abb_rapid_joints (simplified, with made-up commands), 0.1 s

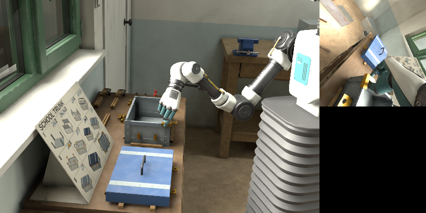R joints 33 1 103 31 -100 -62, 561 -157 135, 29 -9 -95, 34 94 2, 6, tips 14 31 124, 16 60 126, 7 45 65, -10 42 58, -22 41 52. Torso joints 311. Base. Camera 972 1138 765, -26 -89 -38, -96 26 4
MoveAbsJ [32.8,1.1,102.9,31.0,-100.0,-61.6], v10, fine, tool0;
g_MoveTo 6.4;
Set_thumb [14.3,31.1,124.3];
Set_index [15.8,60.4,125.5];
Set_middle [6.9,44.7,64.9];
Set_ring [-9.7,42.3,57.8];
Set_little [-21.8,40.7,52.5];
Set_torso [311.2];
Set_base [0.0,0.0,0.0];

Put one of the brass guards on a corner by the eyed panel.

MoveAbsJ [32.9,1.1,103.2,31.1,-100.3,-61.4], v20, fine, tool0;
g_MoveTo 14.9;
Set_thumb [14.8,25.5,124.4];
Set_index [14.8,66.8,125.6];
Set_middle [6.4,45.2,67.8];
Set_ring [-9.7,40.4,61.3];
Set_little [-21.8,40.7,54.9];
Set_base [-0.1,0.0,0.0];
